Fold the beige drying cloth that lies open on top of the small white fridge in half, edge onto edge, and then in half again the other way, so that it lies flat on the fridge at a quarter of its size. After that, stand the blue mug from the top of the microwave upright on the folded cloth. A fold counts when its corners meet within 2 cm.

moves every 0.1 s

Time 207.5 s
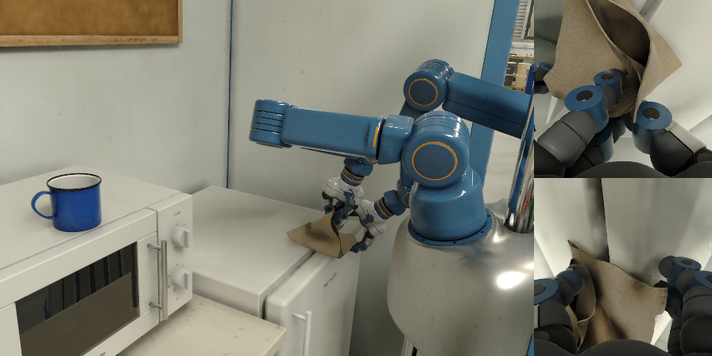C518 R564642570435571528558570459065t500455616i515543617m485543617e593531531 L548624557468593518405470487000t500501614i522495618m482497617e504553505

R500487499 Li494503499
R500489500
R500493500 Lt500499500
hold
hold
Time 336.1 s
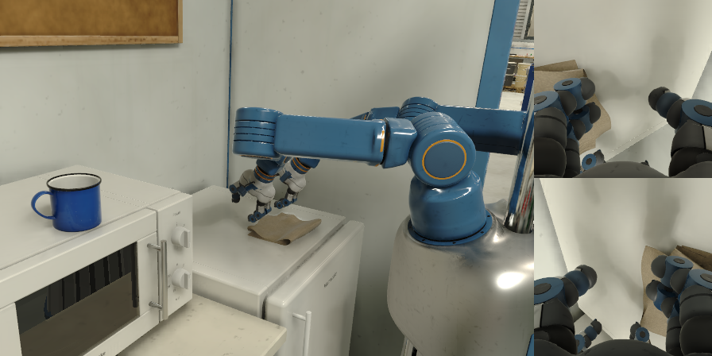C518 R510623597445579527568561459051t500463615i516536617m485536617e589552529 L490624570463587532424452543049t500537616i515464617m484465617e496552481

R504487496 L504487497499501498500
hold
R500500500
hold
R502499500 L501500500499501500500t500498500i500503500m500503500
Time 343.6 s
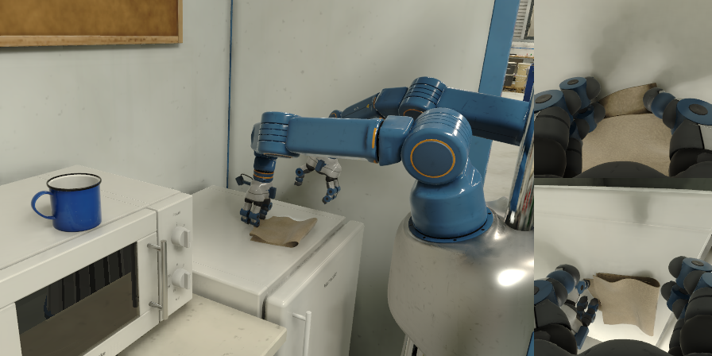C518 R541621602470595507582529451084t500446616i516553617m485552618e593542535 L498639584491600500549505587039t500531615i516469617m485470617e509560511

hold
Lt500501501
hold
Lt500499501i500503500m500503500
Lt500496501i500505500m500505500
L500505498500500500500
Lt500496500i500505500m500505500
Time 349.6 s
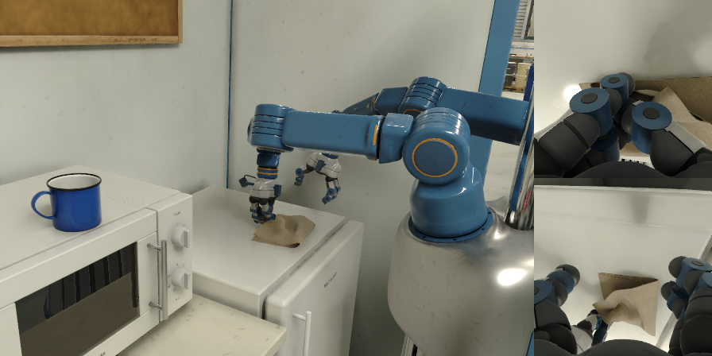C518 R541621602471595507582529451084t500446616i516553617m485552618e593542535 L502634570495598482549517585000t500495610i519501615m479506612e505555506

L505496504499500499500
L510492507499500498500
L513491508498500497500
L514492507498500497500
L515494506498500497500
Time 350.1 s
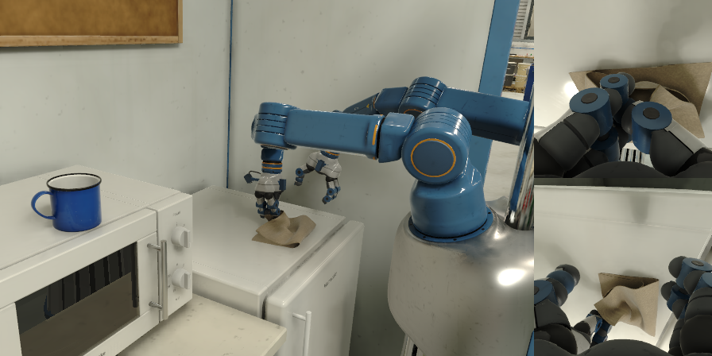C518 R541621602470595507582529451084t500446616i516553617m485552618e593542535 L506631573499598480550518585000t500495610i519501615m479506612e507555510

L516495504498500497500
L516495503499500497500
L514496502499500497500
L508498501
hold
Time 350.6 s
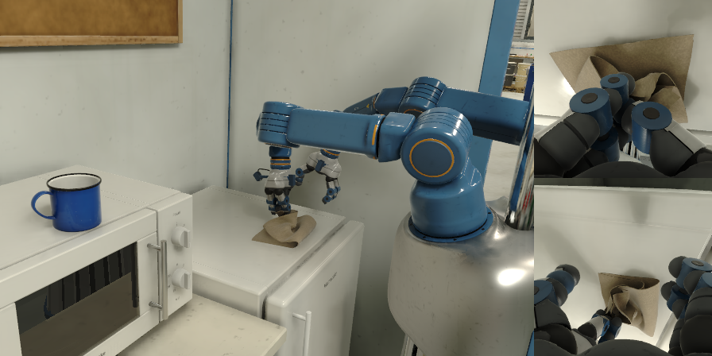C518 R541621602470595507582529451084t500446616i516553617m485552618e593542535 L514629575504597478551517584000t500495610i519501615m479506612e509555513

hold
hold
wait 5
L501489501503499500500
L502479502507499499500
L502474502510499499500e488487482
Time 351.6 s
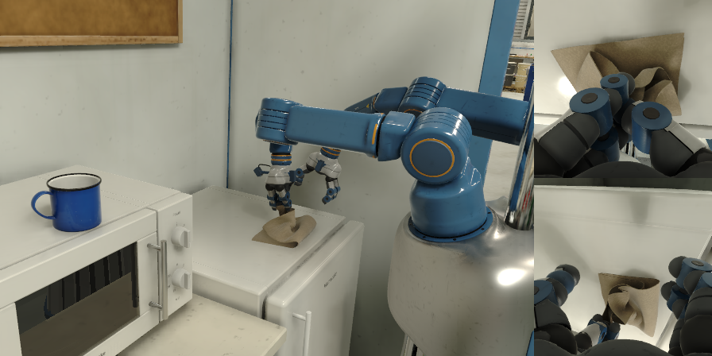C518 R541621602471595507582529451084t500446616i516553617m485552618e593542535 L514626576504598481550514585000t500495610i519501615m479506611e507552510

L503474502510499499500
L506474501510499499500
L510475500510499499500
L514477497510500498500
L516480495509500498500t500512506i496493504m506488507
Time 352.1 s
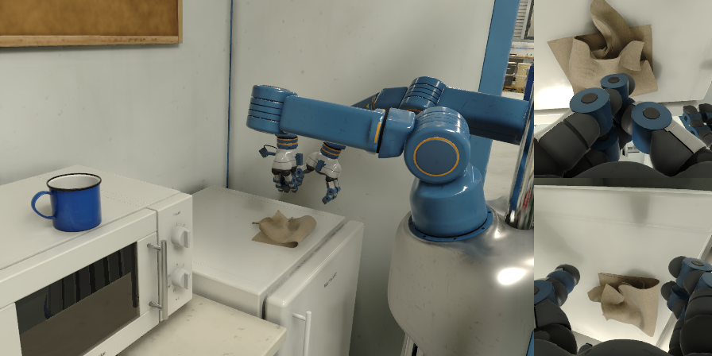C518 R541621602471595507582529451084t500446616i516553617m485552618e593542535 L519611576506600502549495587000t500495610i519501615m479506611e502544500

L516483495508500498500t500513506
L514486496506500498500
L508493497503500499500
hold
L500500500
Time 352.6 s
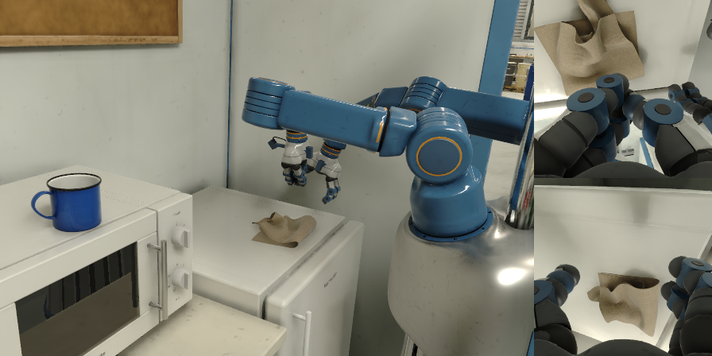C518 R541621602471595507582529451084t500446616i516553617m485552618e593542535 L525605575508599511549486586000t500504614i518496618m481500615e501540494

hold
hold
hold
Lm503494503
hold
hold
hold
Lm503496502
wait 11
Lt500499500i499501500m502499501
hold
Lt500501501i499500500m502498501
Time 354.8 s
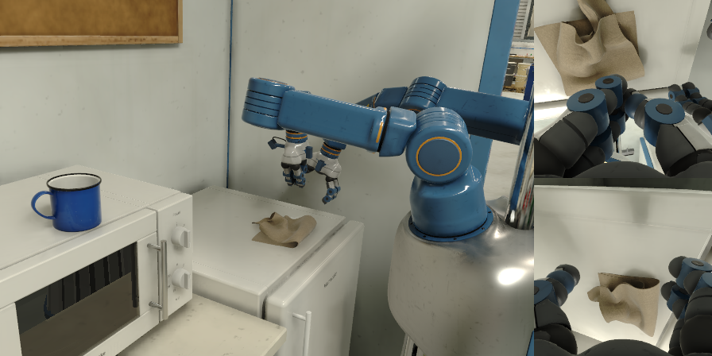C518 R541621602471595507582529451084t500446616i516553617m485552618e593542535 L524605575508599511549486586000t500507615i516495618m483496618e501540494

hold
hold
Lt500500499i499500500m502500500
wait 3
Lt500499500i499501500
hold
hold
Li499500500m501500500
Lt500499499i499501499m501501499
L496500498502500499500t500501500i499499500m501499500
L488501494504500498500t500511502i499490503m501489503e494507483
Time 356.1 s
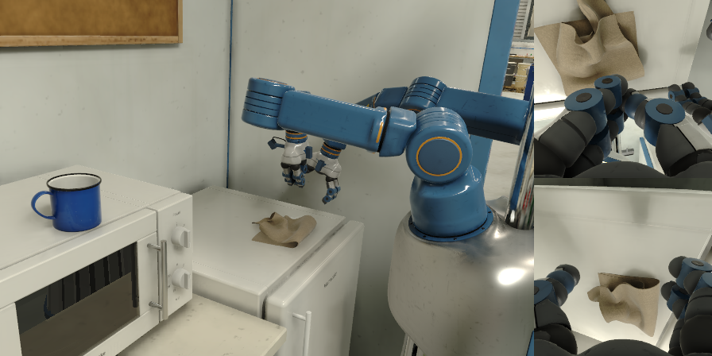C518 R541621602470595507582529451084t500446616i516553617m485552618e593542535 L524605575508599512549485586000t500507615i517495618m483495618e500540493

L478503490507499496500t500523502i499481501m501481501
L470505487510499494500t500525501i499475500m501475500
L466506485512500493500
L465509484513500492500t500512499
L466512485513500492500i500490499m500490499
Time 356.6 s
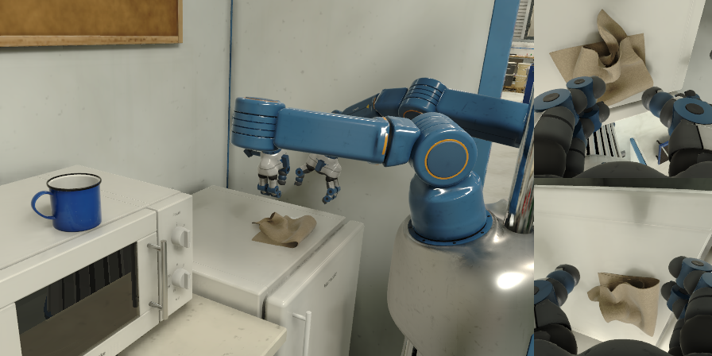C518 R541621602471595507582529451084t500446616i516553617m485552618e593543535 L510608568517594528546467582033t500530617i516474618m484475618e496548473

L468518485513500492500e498536462
L471522486513500492500
L475525488513500492500
L480523490511500493500
L485517492508500495500
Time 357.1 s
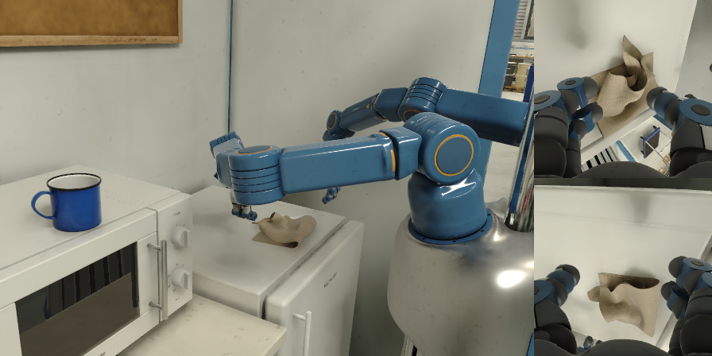C518 R541621602471595507582529451084t500446616i516553617m485552618e593543535 L493620559531580552539440570045t500535616i515467618m484467617e497568457

L491510495505500497500
L496505498
hold
hold
L501499500
hold
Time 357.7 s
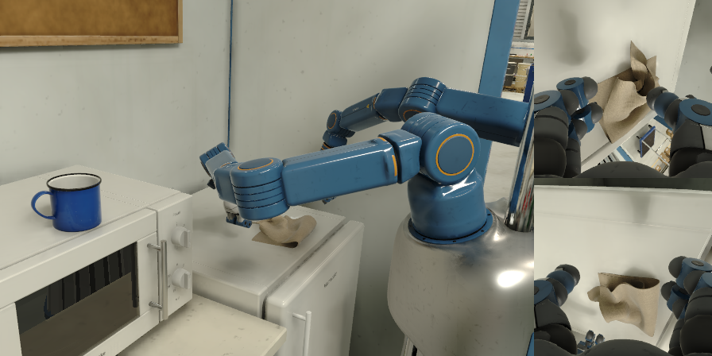C518 R541621602470595507582529451084t500446616i516553617m485552618e593543535 L491623558533577555537436567045t500535616i515467618m484467617e499572455

hold
L501499500
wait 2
L501500501496496500500t500502500i500498500m500498500
L502501503491492501500t500507500i500493500m500492500
L503501504487490501500
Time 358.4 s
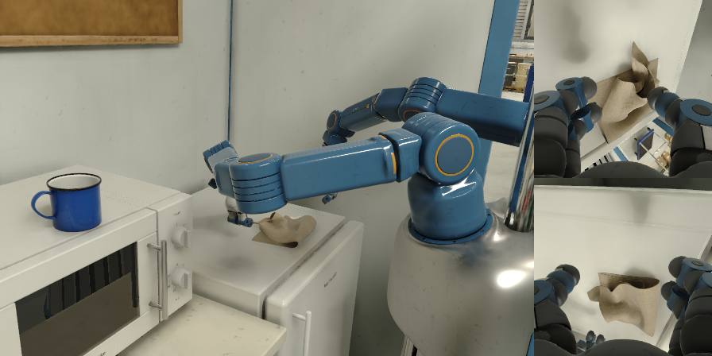C518 R541621602471595507582529451084t500446616i516553617m485552618e593543535 L491623559529580552533440573049t500537616i515465618m485465617e498569457

L503501504486489500500
L503502505486488501500
L503502505485488501500
L503501505485488500500
L503501505486488501500
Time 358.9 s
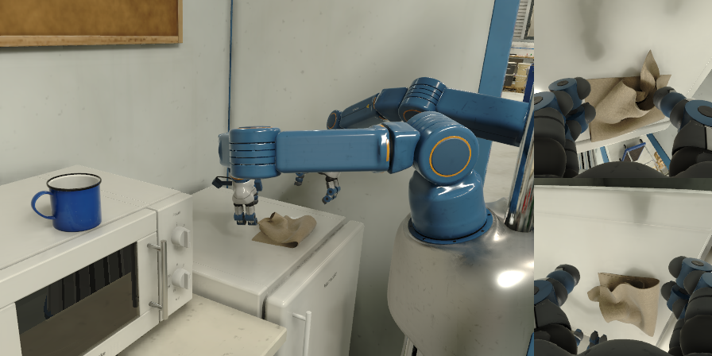C518 R541621602470595507582529451084t500446616i516553617m485552618e593543535 L493624562520592534514463592059t500541616i515460618m485459617e496558469

L503502505486488501500
L503502504486489500500e503495528
L503502504486489500500
L503502505485488501500
L503501505485488501500
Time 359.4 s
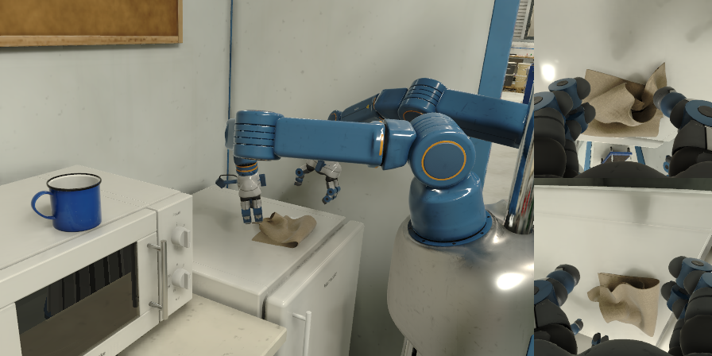C518 R541621602471595507582529451084t500446616i516553617m485552618e593543535 L494625565515598511493490599059t500541616i515460618m485459617e497554484

L503502505486488501500
L503502505486489501500
L503502505486489500500
L503502505486488500500
L504502505485488501500
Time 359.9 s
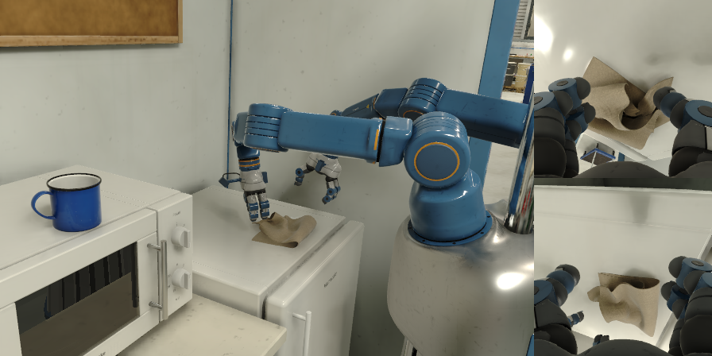C518 R541621602471595507582529451084t500446616i516553617m485552618e593543535 L496627568516598488470516594059t500541616i515460618m485459617e502554501

L503502504485489501500
L503502504487489500500
L502502504489491500500
L502501503491493501500
L502500501495496501500
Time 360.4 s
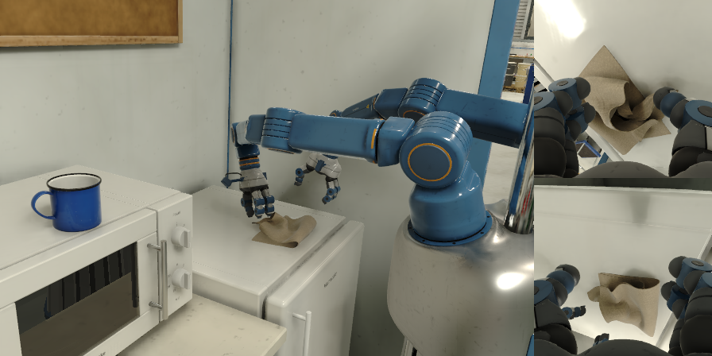C518 R541621602471595507582529451084t500446616i516553617m485552618e593543535 L497628570520593468454537581059t500541616i515460618m485459617e512559516

hold
L500500499
hold
hold
hold
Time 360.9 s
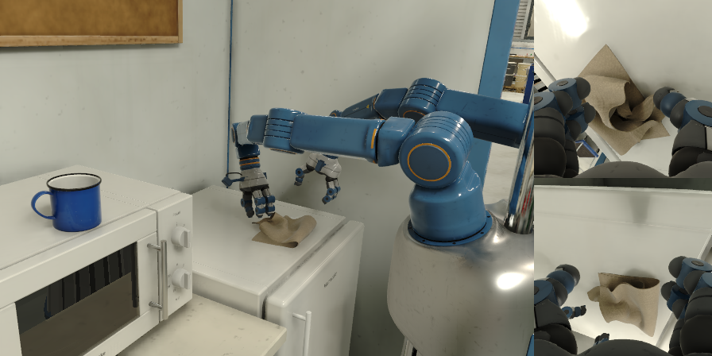C518 R541621602471595507582529451084t500446616i516553617m485552618e593543535 L497628570520592467453538580059t500541616i515460618m485459617e512559517

L500500500
L499501500
hold
hold
hold
L506501496498500499500
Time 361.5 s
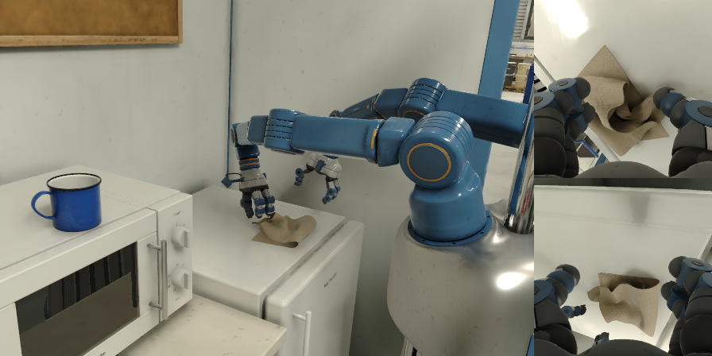C518 R541621602471595507582529451084t500446616i516553617m485552618e593543535 L497628570520592467453538580059t500541616i515460618m485459617e512559517

L511503492496500498500
L513505491496500498500
L512505492496500498500
L511505492497500498500
L511505493498500499500
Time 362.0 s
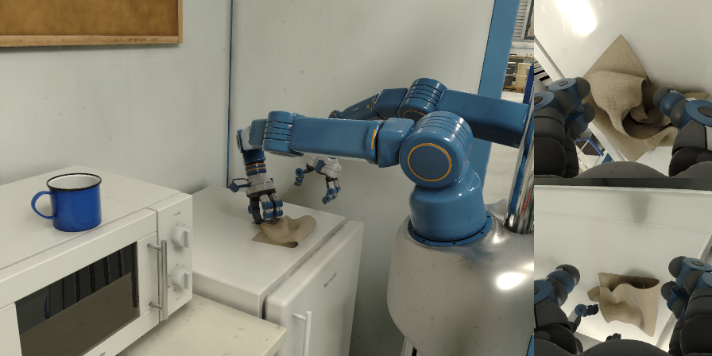C518 R541621602471595507582529451084t500446616i516553617m485552618e593543535 L503631566523589461455545577060t500541616i515460618m485459617e512561516

L509505494499500499500
L508504496
L507503496
L507501495
L506500494
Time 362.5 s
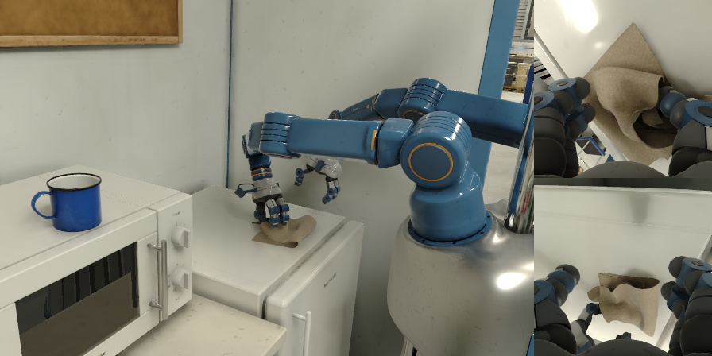C518 R541621602471595507582529451084t500446616i516553617m485552618e593543535 L508633564524589460455546576060t500541616i515460618m485459617e510561513

L505500493
L504500493
L503499493
L501499495
hold
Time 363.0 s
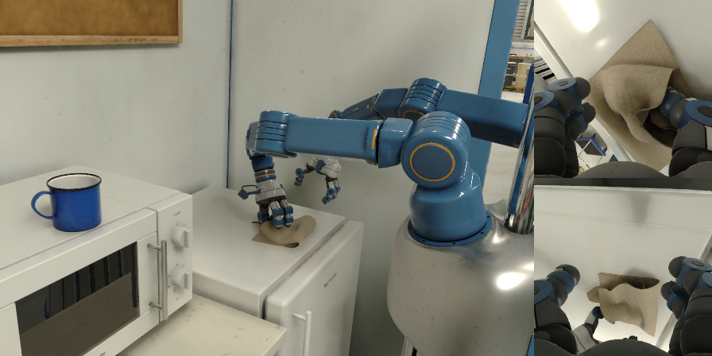C518 R541621602471595507582529451084t500446616i516553617m485552618e593543535 L510633561524589461455546577060t500542616i515460618m485459617e507560510

hold
hold
hold
L499500496501496498500
L498500492502493496500
L497500491503491496500
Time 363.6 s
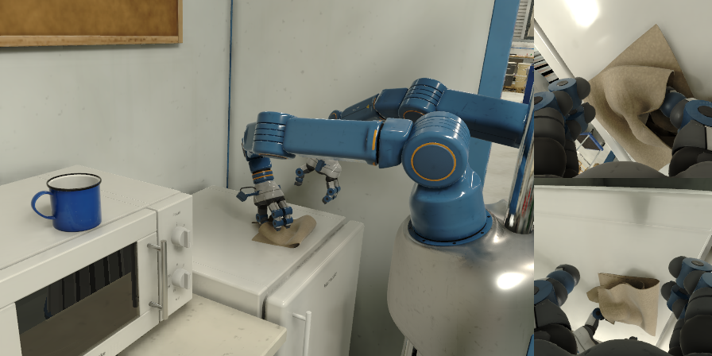C518 R541621602470595507582529451084t500446616i516553617m485552618e593543535 L509633559528589463452546575060t500542616i515460618m485459617e506560507

L497500491503491496500
L496500491504492495500e490506480
L496499491504492495500
L496500491504491496500
L497500492504491496500
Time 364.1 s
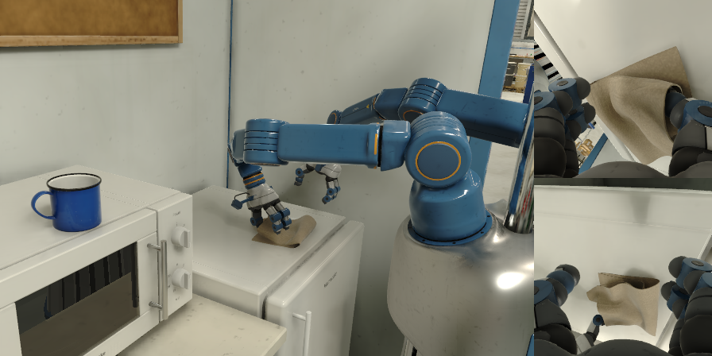C518 R541621602471595507582529451084t500446616i516553617m485552618e593543535 L507633555540588474445545570060t500542616i515460618m484459617e501561496

L496499492504492495500
L496499492504492495500
L496500492504492496500
L497500493504493496500
L498499495502495498500
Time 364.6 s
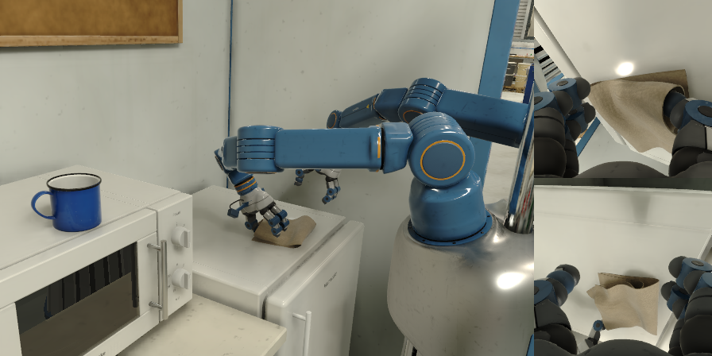C518 R541621602471595507582529451084t500446616i516553617m485552618e593543535 L506633550549586488438545565060t500542616i515460618m485459617e498563485

hold
hold
hold
hold
hold
R496499498503496500500t500505500i500494500m500495500 L499500500t500495500i500505500m500505500
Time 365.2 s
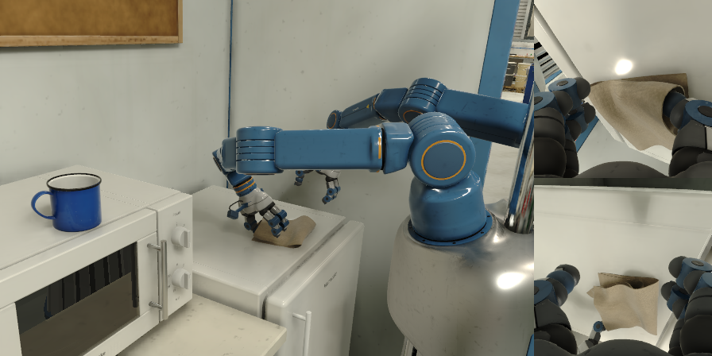C518 R541621602471595507582529451084t500446616i516553617m485552618e593543535 L505633550551586490436545563060t500542616i515460618m485459617e498562484

R492499497506491500500t500511500i500489500m500490500 L499501501
R489498495507487500500t500512500i500487500m500488500 L499501501t500495500i500505500m500505500
R488498493508485500500t500512500i500488500m500488500 L499501501t500495500i500506500m500505500
R488498493509485500500t500512500i500488500m500488500 L499501502t500495500i500506500m500505500
R487498494509485501500t500512500i500488500m500488500 L498501502t500494500i500506500m500505500
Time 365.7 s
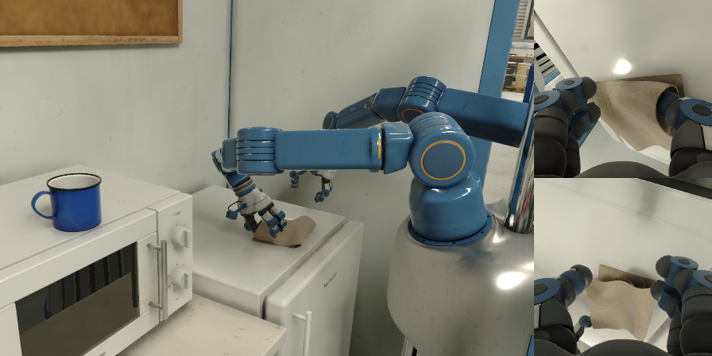C518 R535620599468594513591535475057t500460616i516539617m485539618e591541531 L504634550551586490436545563046t500535616i515467618m485465618e498563485

R486498494509484501500t500512500i500488500m500488500 Lt500494500i500506500m500505500
R487499494509484500500t500503500i500498500m500498500 L499501501t500494500i500506500m500505500
R487499493509485500500t500506498i500496499m500495498 L499501502t500494500i500506500m500505500
R487499493509485500500t500504500i500496500m500495500 Lt500494500i500506500m500505500
R487498494509485501500t500504499i500497499m500496499 L498500501t500494500i500506500m500505500
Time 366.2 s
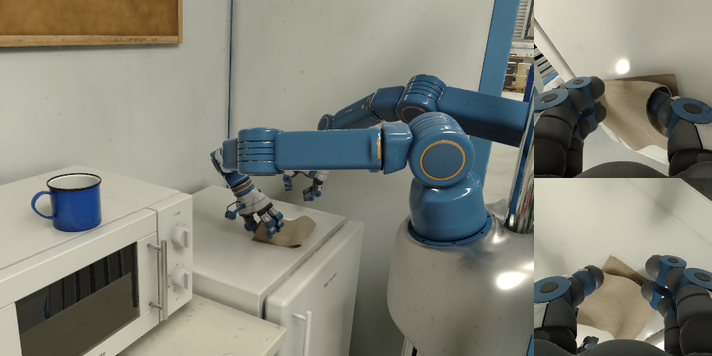C518 R528620595462591518592537509037t500471615i516530617m485530617e589540527 L504634551551586490437545563031t500527616i515474618m485472618e498564487

R487499494509484501500t500507497i500494498m500494498 L498501501t500494500i500506500m500506500
R486500493509484500500t500501500i500497500m500497500 L499501501t500494500i500506500m500506500
R486500493509485500500t500502500i500498500m500498500 L499501501t500494500i500507500m500506500
R485500493509485501500t500498502i500501501m500501501 L498500502t500494499i500507499m500506499
R486500494509485501500t500501500i500499500m500499500 L498500502t500494499i500507499m500506499
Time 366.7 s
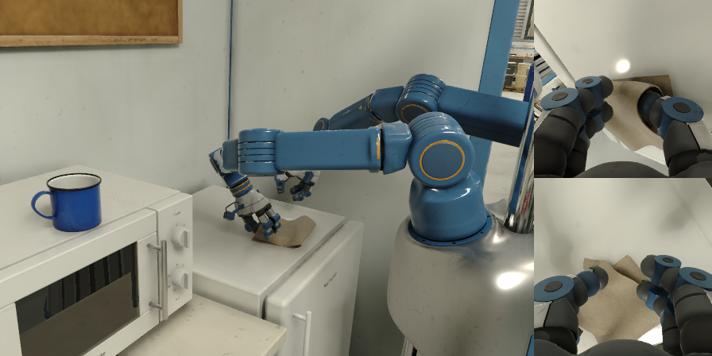C518 R520620592455587521584534542029t500474615i516526616m485526617e588540525 L502635552551586490436545563015t500519616i515482618m485479618e499564488

R486500494509485500500t500506498i500495499m500495499 L499501501t500494500i500508502m500506500
R485501493509484500500t500501500i500500501m499500500 L499501501t500495500i500507502
R484502492509484501500t500498501m500501501 L499501501t500495500i500508500m500505500
R485502493509485501500 L499501501t500495500m500507503
R484502493509485500500 L499500501t500495500i500506498m500507502
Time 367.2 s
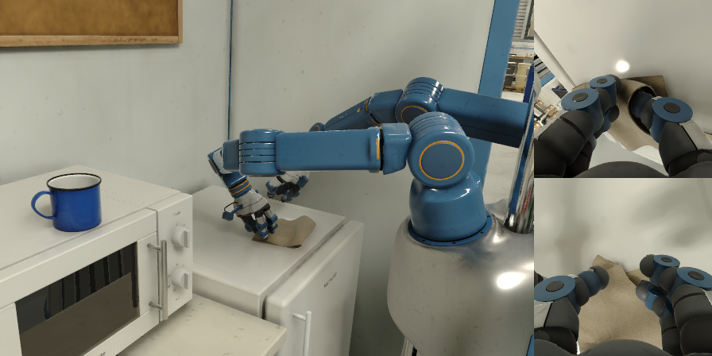C518 R513621588448583521569526568028t500475615i516525617m485525617e588542526 L502636553551586490436545563002t500512616i516490621m485485618e499565489

R484502492509484500500 Lt500495500m500508500
R484502493509485501500 Lt500494500m500508498
R485502494509486501500 Lt500495499
R489501495507488500500 Lt500499498m500506497
R492500496505491500500 Li499499501
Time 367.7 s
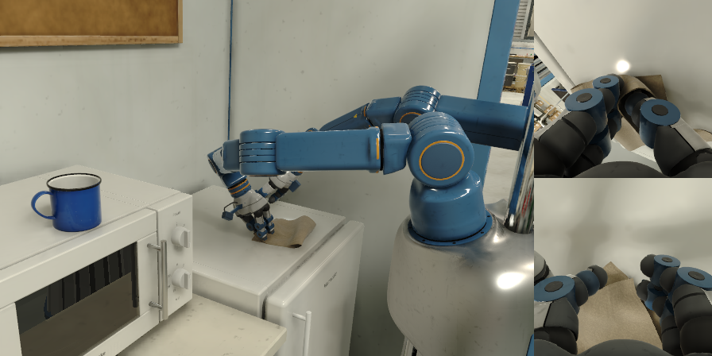C518 R504622584441579519545513588030t500473616i516526617m485525618e588547527 L502636553551586490436545563000t500509618i516492620m485491620e499565489

R496500497 Lt500490495i499503499
Lt500484491i499507496m500507496
Lt500480488i499512493m500510494
R500500500 Lm501511494
hold
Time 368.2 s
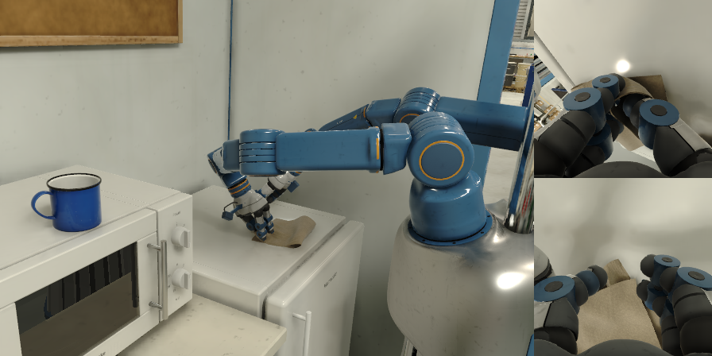C518 R503622583440578518542511590030t500473616i516526617m485525618e588547527 L502636553551586490436545563000t500506617i517493619m483493619e499565489

Li498511494
hold
hold
hold
R498502498503497500500 L499499498504498500500
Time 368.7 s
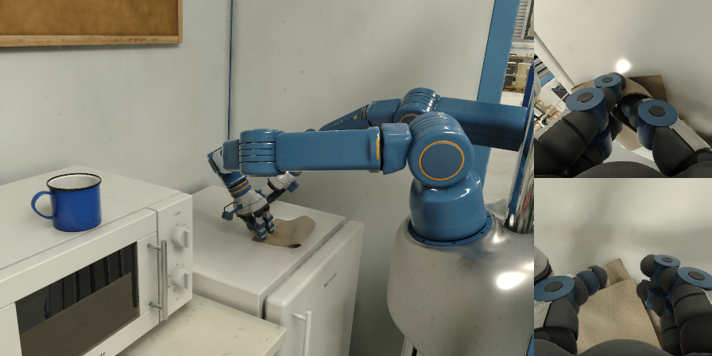C518 R503622583440578518542511590030t500473616i516526617m485525618e588548527 L502636553551586490436545563000t500506617i518494619m483492619e499565489

R496505496506494500500 L498499496507495500500
R496507495507493500500 L497498495509494500500
R496507495507493499500 L497498495509494500500
R496507496507493499500 L497498496509494500500
R496507495506492500500 L497498496509494500500
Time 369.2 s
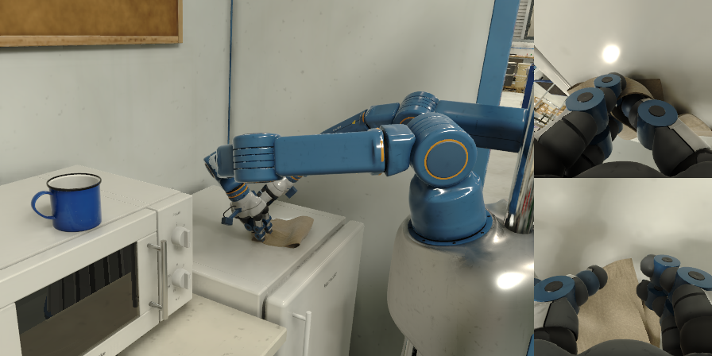C518 R501626581438576520530499595030t500473616i516526617m485525618e588550526 L500635551550586509430534562000t500506617i518494619m483492619e497564476

R496507496506492500500 L497498495509494500500
R496507496507493499500 L498499495509494500500
R496507496507493499500 L498499496508494500500
R496507496507493500500 L498499496507495500500
R497507496507493500500 L499499497505497500500
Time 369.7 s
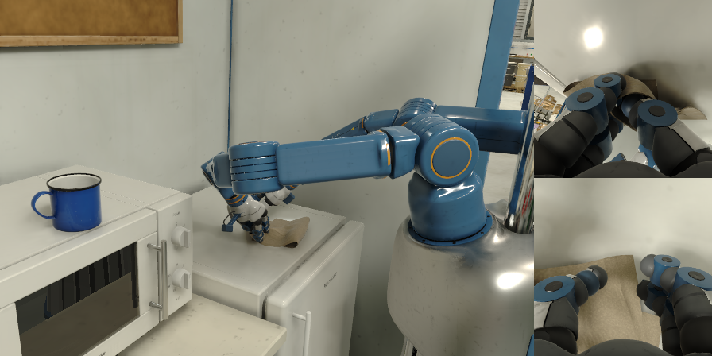C518 R499629579436574520517488598030t500473616i516526617m485525618e588553527 L499635549547584526423525559000t500505617i518494619m483492619e496565464

R496507495507493500500
R496506496506494500500
R497505497505494500500
R498503498 L500500500
R499501499501499500500
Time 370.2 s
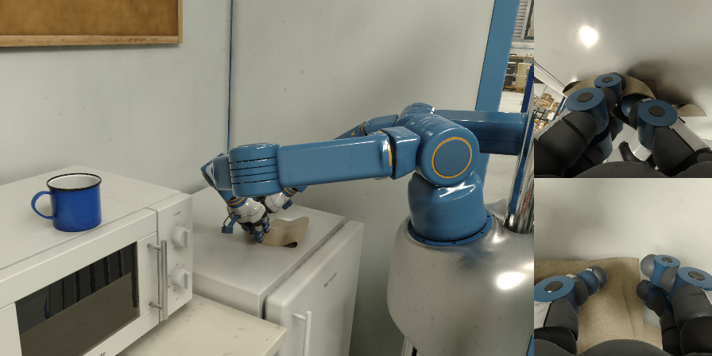C518 R497633577434572521506477597030t500473616i516526617m485525618e588556527 L499634548547583529422523558000t500505617i518494619m483492619e496566462

R500500500
hold
hold
R502504502499500500500
R503508503498500501500
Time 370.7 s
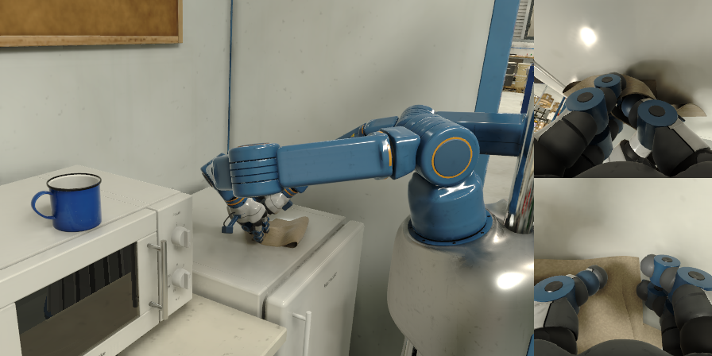C518 R497634577434572520505477597030t500473616i516526617m485525618e588557528 L499635548547583529422523558000t500505617i518494619m483492619e496566462

R503510503498500501500
R502508503498500500500
R501508501
R500506500
R500504499
